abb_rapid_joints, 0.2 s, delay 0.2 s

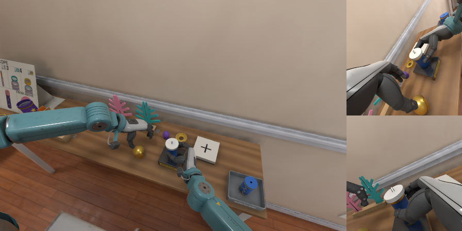R joints 19 3 -59 80 -48 -28 144, 457 132 864, 32 87 -37, 94 -34 0, 35, tips 16 23 124, 22 73 125, 4 72 125. L joints 47 68 -66 116 54 -43 20, 433 261 907, 0 -1 -100, -84 54 0, 64, tips 15 -7 124, 21 -87 126, 4 -86 126. Torso joints 364. Base. Camera 126 25 1422, 67 22 -71, 31 -95 0
T_ROB_R: MoveAbsJ [19.3,3.5,-59.1,80.3,-48.0,-28.0,143.6], vmax, fine, tool0;
T_ROB_R: g_MoveTo 34.6;
T_ROB_R: Set_thumb [15.5,22.7,124.0];
T_ROB_R: Set_index [21.6,72.5,125.4];
T_ROB_R: Set_middle [4.5,72.2,124.9];
T_ROB_L: MoveAbsJ [46.6,68.1,-65.8,116.1,53.7,-42.8,20.0], vmax, fine, tool0;
T_ROB_L: g_MoveTo 64.2;
T_ROB_L: Set_thumb [14.6,-7.1,124.5];
T_ROB_L: Set_index [20.9,-86.7,125.6];
T_ROB_L: Set_middle [3.9,-86.0,125.6];
Set_torso [363.9];
Set_base [0.0,0.0,0.0];

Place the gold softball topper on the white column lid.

T_ROB_R: MoveAbsJ [19.3,3.4,-59.1,79.9,-48.1,-28.0,143.7], vmax, fine, tool0;
T_ROB_R: g_MoveTo 20.2;
T_ROB_R: Set_thumb [17.8,58.6,110.0];
T_ROB_R: Set_index [20.2,46.1,117.1];
T_ROB_R: Set_middle [4.0,58.9,120.6];
T_ROB_L: MoveAbsJ [43.5,69.8,-67.2,111.8,55.1,-36.2,15.5], vmax, fine, tool0;
T_ROB_L: g_MoveTo 64.4;
T_ROB_L: Set_thumb [14.6,-6.7,124.5];
T_ROB_L: Set_index [20.8,-86.9,125.6];
T_ROB_L: Set_middle [3.9,-86.2,125.6];
Set_base [-0.1,0.0,0.0];
